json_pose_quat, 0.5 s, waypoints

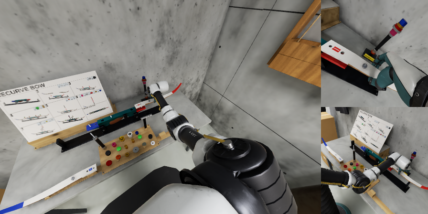R 635 -372 134, 0 5 -100, 99 -11 -1, 33, tips 15 24 124, 23 72 125, 7 72 125, -10 43 56, -22 42 51. Base. Head -34 47. Camera 59 -50 756, 56 -38 -73, -57 -82 0
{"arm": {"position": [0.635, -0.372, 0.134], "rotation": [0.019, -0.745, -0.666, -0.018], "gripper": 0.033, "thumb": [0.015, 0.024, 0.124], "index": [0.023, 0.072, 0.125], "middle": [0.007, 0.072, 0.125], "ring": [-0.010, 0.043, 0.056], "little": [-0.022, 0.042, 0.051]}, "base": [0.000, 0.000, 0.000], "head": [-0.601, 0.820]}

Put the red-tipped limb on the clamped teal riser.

{"arm": {"position": [0.635, -0.374, 0.127], "rotation": [0.027, -0.745, -0.666, -0.028], "gripper": 0.018, "thumb": [0.016, 0.043, 0.119], "index": [0.022, 0.062, 0.123], "middle": [0.006, 0.063, 0.122], "ring": [-0.010, 0.044, 0.055]}, "head": [-0.597, 0.820]}
